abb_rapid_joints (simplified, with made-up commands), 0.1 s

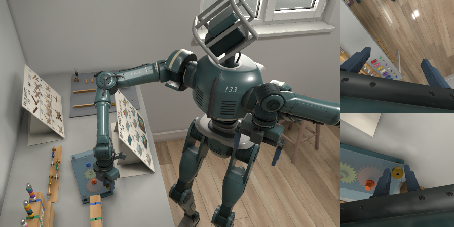R joints 83 45 -114 84 -93 61 -137, 492 -278 834, 1 0 -100, 4 100 0, 29. L joints 139 57 -105 109 -56 107 -124, 358 260 1249, 0 0 -100, -4 100 0, 110. Torso joints 448. Base. Camera 1054 414 1932, -65 -43 -63, -57 82 2
T_ROB_R: MoveAbsJ [83.3,44.9,-113.8,84.3,-92.5,60.9,-136.8], v10, fine, tool0;
T_ROB_R: g_MoveTo 29.5;
T_ROB_L: MoveAbsJ [138.9,56.8,-104.7,108.7,-56.3,106.8,-124.2], v10, fine, tool0;
T_ROB_L: g_MoveTo 110.0;
Set_torso [448.0];
Set_base [0.0,0.0,0.0];

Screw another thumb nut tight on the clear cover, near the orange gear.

T_ROB_R: g_MoveTo 0.5;
